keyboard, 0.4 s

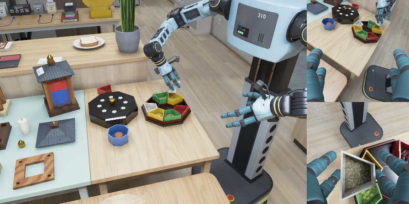R 113 695 1175, 53 85 -2, -4 0 -100, 69, tips 19 -43 131, 19 42 131, -19 36 132, -19 -36 132. L 284 515 696, -54 54 64, 69 -15 71, 112, tips 19 66 131, 19 -66 131, -19 -66 131, -19 66 131. Base. Camera 1611, 0 57 82, 100 0 0

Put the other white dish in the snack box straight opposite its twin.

R> d13 s37 e31
